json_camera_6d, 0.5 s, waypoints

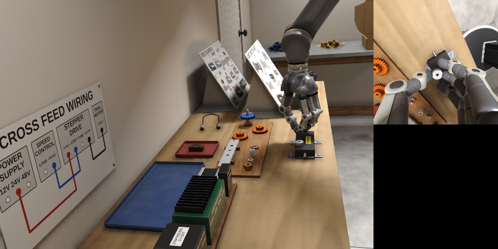R 371 -2 1300, 11 94 32, 63 18 -76, 20, tips 0 -19 175, 30 13 176, 0 24 179, -30 13 176. Base. Camera 520, -11 -94 -32
{"arm": {"position": [0.371, -0.002, 1.300], "rotation": [0.768, -0.284, 0.574, 0.630, 0.178, -0.756], "gripper": 0.020, "thumb": [0.000, -0.019, 0.175], "index": [0.030, 0.013, 0.176], "middle": [0.000, 0.024, 0.179], "ring": [-0.030, 0.013, 0.176]}, "base": [0.000, 0.000, 0.000]}

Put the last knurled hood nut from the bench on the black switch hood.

{"arm": {"position": [0.372, 0.009, 1.303], "rotation": [0.769, -0.282, 0.574, 0.630, 0.179, -0.756], "gripper": 0.005, "thumb": [0.000, -0.012, 0.172], "index": [0.030, 0.013, 0.176], "middle": [0.000, 0.011, 0.174], "ring": [-0.030, 0.013, 0.176]}, "base": [0.000, 0.000, 0.000]}
